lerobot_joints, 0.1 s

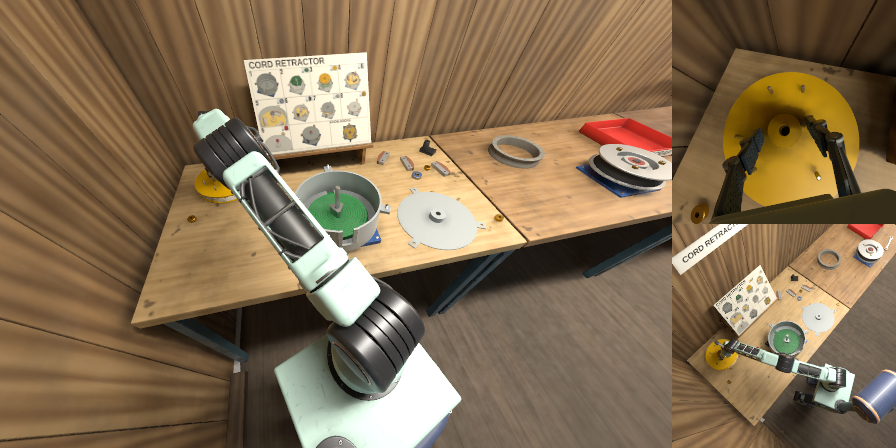R joints -14 62 -20 50 30 41 -22, 833 93 913, 49 11 -87, 21 -98 0, 74. Torso joints 329. Base. Camera -15 95 1461, 54 -34 -77, -52 -85 0
{"j1.pos": -13.6, "j2.pos": 62.1, "j3.pos": -20.0, "j4.pos": 50.4, "j5.pos": 30.1, "j6.pos": 41.5, "j7.pos": -21.5, "grip.pos": 53, "t1.pos": 329.5, "forward.pos": 0.0, "left.pos": 0.0, "turn_left.pos": 0.0}

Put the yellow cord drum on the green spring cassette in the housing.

{"j1.pos": -13.4, "j2.pos": 62.3, "j3.pos": -19.2, "j4.pos": 50.5, "j5.pos": 29.1, "j6.pos": 40.9, "j7.pos": -21.1, "grip.pos": 53, "t1.pos": 329.9, "forward.pos": 0.0, "left.pos": 0.0, "turn_left.pos": 0.0}
